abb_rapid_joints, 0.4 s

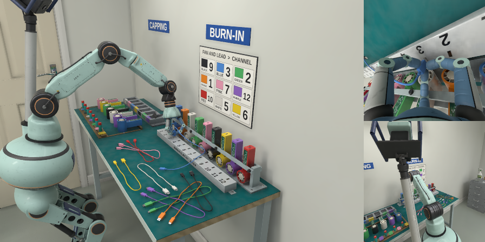R joints 9 39 82 -23 50 -24, 545 -171 49, -2 -33 -94, 86 48 -19, 13, tips 0 -16 132, 11 6 129, -13 8 132. Torso joints 208. Base. Camera -102 -1432 683, 45 82 -37, 88 -48 -1
MoveAbsJ [8.7,39.5,81.6,-23.3,49.7,-23.7], vmax, fine, tool0;
g_MoveTo 13.3;
Set_thumb [0.0,-16.4,132.4];
Set_index [11.2,6.4,128.7];
Set_middle [-12.6,7.6,132.1];
Set_torso [207.8];
Set_base [0.0,0.0,0.0];

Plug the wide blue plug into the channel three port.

MoveAbsJ [8.6,39.5,81.5,-23.0,49.9,-23.8], vmax, fine, tool0;
g_MoveTo 0.6;
Set_thumb [0.0,-11.6,129.7];
Set_index [10.0,5.9,128.1];
Set_middle [-6.3,1.4,127.4];
Set_base [-0.1,-0.1,0.0];
